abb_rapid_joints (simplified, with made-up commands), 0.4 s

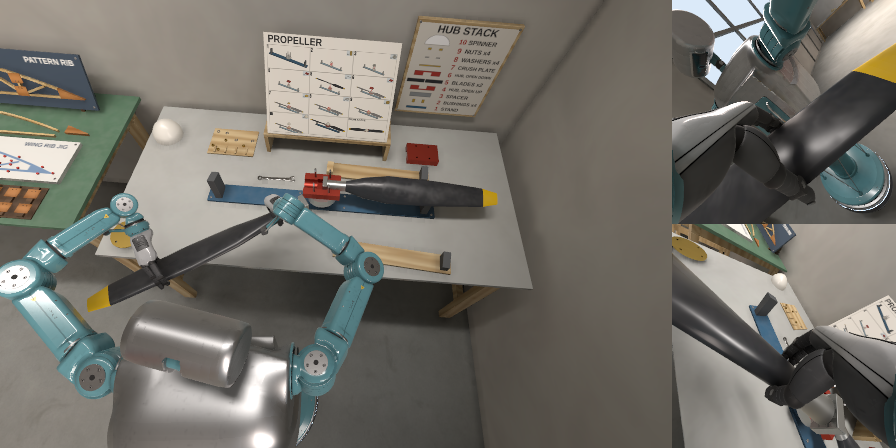R joints 85 31 -58 100 62 -85 30, 559 -93 248, 0 0 -100, 86 50 0, 42, tips 15 21 124, 21 79 125, 4 76 125. L joints 116 54 -110 94 -28 103 73, 360 251 246, -27 -16 -95, 81 49 -31, 96, tips 15 11 123, 22 -102 125, 4 -98 126. Torso joints 275. Base. Camera 24 -252 1199, 47 -4 -88, -1 -100 4
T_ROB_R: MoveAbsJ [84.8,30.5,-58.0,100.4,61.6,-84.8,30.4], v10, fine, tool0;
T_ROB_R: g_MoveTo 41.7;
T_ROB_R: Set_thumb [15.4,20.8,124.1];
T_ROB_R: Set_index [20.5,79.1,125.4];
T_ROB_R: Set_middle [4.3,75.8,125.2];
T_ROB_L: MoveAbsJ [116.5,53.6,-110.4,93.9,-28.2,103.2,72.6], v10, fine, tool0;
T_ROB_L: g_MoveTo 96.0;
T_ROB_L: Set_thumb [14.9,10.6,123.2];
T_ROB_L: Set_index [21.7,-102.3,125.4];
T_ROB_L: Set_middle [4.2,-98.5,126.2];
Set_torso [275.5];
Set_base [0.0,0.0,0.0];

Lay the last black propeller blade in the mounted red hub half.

T_ROB_R: MoveAbsJ [85.1,30.5,-57.9,100.2,62.0,-85.2,30.2], v200, fine, tool0;
T_ROB_R: g_MoveTo 26.7;
T_ROB_R: Set_thumb [18.3,54.8,112.9];
T_ROB_R: Set_index [20.0,54.6,120.2];
T_ROB_R: Set_middle [4.8,61.2,120.9];
T_ROB_L: MoveAbsJ [116.9,53.8,-110.3,94.3,-28.2,102.7,73.4], v400, fine, tool0;
T_ROB_L: g_MoveTo 81.1;
T_ROB_L: Set_thumb [19.5,-31.5,125.2];
T_ROB_L: Set_index [20.1,-76.6,129.2];
T_ROB_L: Set_middle [3.6,-84.4,126.1];
Set_base [87.6,94.9,-9.8];
